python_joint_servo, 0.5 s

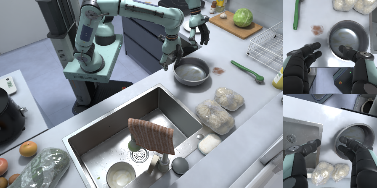R joints -2 20 -2 84 -42 87 -73, 603 -309 1019, 5 6 -100, 61 79 8, 55, tips 0 -39 176, 15 38 178, -15 38 178. L joints -23 54 8 48 -36 75 59, 769 -104 1023, 29 -35 -89, -64 -76 9, 54, tips 0 39 177, 15 -38 178, -15 -38 178. Torso joints 391. Camera 585 -1156 1741, -12 64 -76, 99 15 -2
right.servo_j([-0.039, 0.355, -0.031, 1.464, -0.740, 1.525, -1.274])
right.gripper.move(0.055)
right.move_thumb(0.000, -0.039, 0.176)
right.move_index(0.015, 0.038, 0.178)
right.move_middle(-0.015, 0.038, 0.178)
left.servo_j([-0.403, 0.938, 0.146, 0.832, -0.624, 1.307, 1.028])
left.gripper.move(0.054)
left.move_thumb(0.000, 0.039, 0.177)
left.move_index(0.015, -0.038, 0.178)
left.move_middle(-0.015, -0.038, 0.178)
torso.move(0.391)

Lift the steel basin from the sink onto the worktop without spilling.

right.servo_j([-0.050, 0.289, -0.031, 1.501, -0.759, 1.574, -1.292])
right.move_thumb(0.000, -0.040, 0.176)
right.move_index(0.015, 0.039, 0.178)
right.move_middle(-0.015, 0.039, 0.178)
left.servo_j([-0.397, 0.875, 0.151, 0.881, -0.628, 1.330, 1.019])
left.move_thumb(0.000, 0.038, 0.177)
left.move_index(0.015, -0.037, 0.178)
